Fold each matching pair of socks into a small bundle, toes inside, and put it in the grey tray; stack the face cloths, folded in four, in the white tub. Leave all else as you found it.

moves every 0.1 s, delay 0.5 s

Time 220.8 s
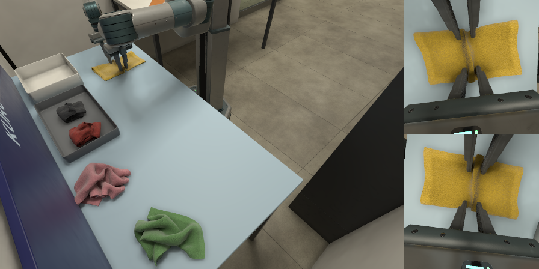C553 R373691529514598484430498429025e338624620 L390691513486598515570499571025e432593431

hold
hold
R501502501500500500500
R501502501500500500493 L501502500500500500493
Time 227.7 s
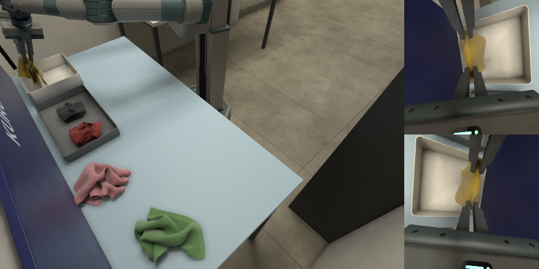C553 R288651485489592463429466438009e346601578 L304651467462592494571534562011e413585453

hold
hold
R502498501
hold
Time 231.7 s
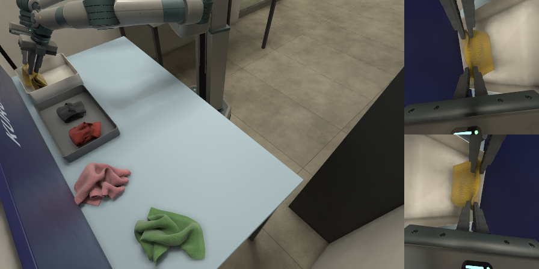C553 R287666484473581448438444445008e340615598 L303666466445581480562556555011e416588448

R518518516502500497500 L519518515502500497500
R518518516503500497500 L518518515503500497500
R518519515503500497500 L518519515503500496500
R517517514503500497500 L517518514503500496500
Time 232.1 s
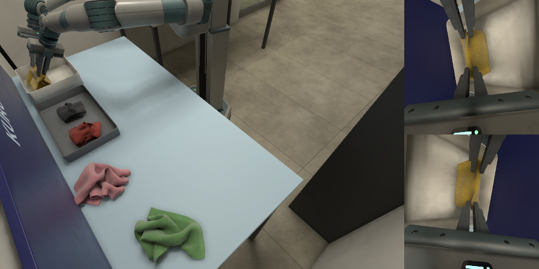C553 R292672488474582449437446444008e339618603 L307672470447582481563554556011e417589447

R516516513503500496500 L517516514503500496500
R515513512503500496500 L515514513503500496500
R514512512504500496500 L514512512504500496500
R513510511504500496500e500501500 L513510510504500496500
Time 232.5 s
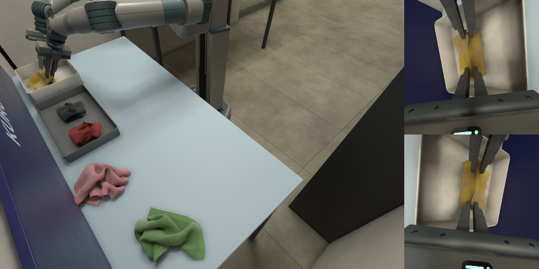C553 R296677492476584451435449443008e339620606 L312677474449584483564551557011e417590447

R511509510504500496500 L512509509504500496500
R510507508503500496500 L510507508503500497500
R508506507503500497500 L508506507502500497500
R506504505
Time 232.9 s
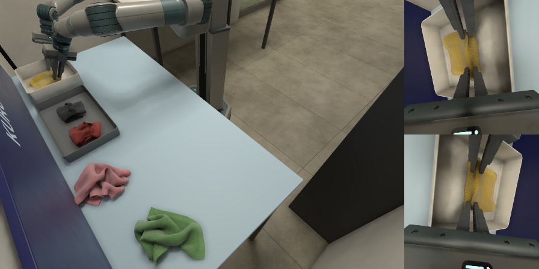C553 R301682497480587454433454442008e338622610 L317683479453587486567546558011e417593446

L504502503501500499500
hold
hold
hold
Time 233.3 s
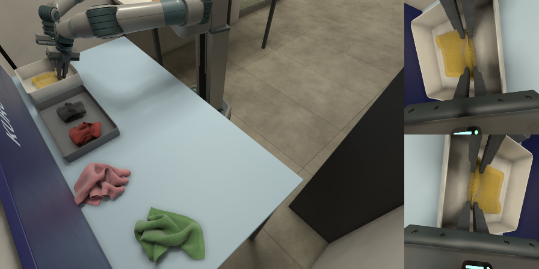C553 R304685499483589457432458440008e338622611 L320685481456589489568542560011e417594446

hold
hold
hold
R501499500
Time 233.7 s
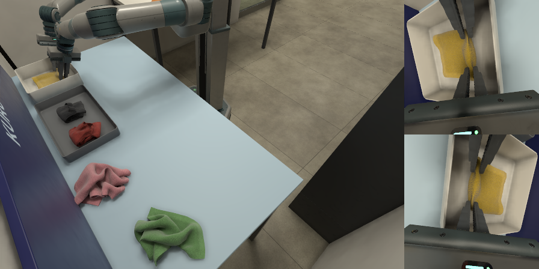C553 R305686500484589458431459440008e338622611 L321686482457589489569541560011e417594445

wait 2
R501499500500500500504 L501499500500500500507
R501499500500500499510 L501498501500500500510
L501498501501500499506e498498503
R502498500501500499508 L501498501501500499505e498498503
R502497501502500499500 L502497501502500498500e498500502
R502496501502500498508 L502496501502500498514
R502495502502500498500 L503495501502500498500
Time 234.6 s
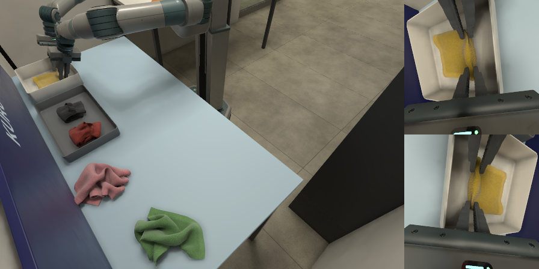C553 R305686500484589458431459440018e338622610 L321686482457589489569540560021e417594445

R502494502502500497500 L503494501502500498500
R503491502502500498500 L503492502502500498500
R503489502502500498500 L503490502
R504487503 L504488503501500498500
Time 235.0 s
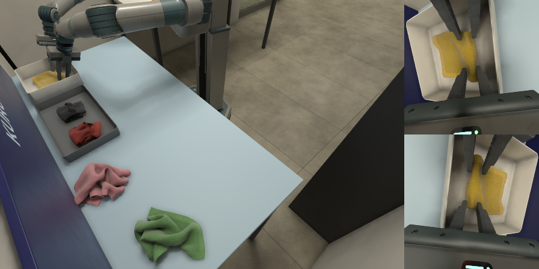C553 R305685500485590459431461439034e338622609 L321685482458590491569538561034e417593446

R504486504501500499500 L505486503
R505484505501500499500 L506484504501500499500
R505483506501500499503 L507483504501500499503
R505482506501500499500 L507482504
